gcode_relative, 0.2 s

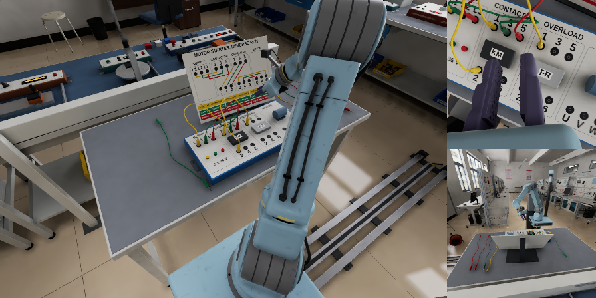R 496 -314 1043, 59 36 -72, 52 -85 0, 19. Base. Head -32 49. Camera 7 144 1481, 56 -34 -76, -52 -85 0

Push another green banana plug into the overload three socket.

G91 G1 X7.9 Y29.4 Z29.4 A-2.5 B4.4 C11.5 S23.6
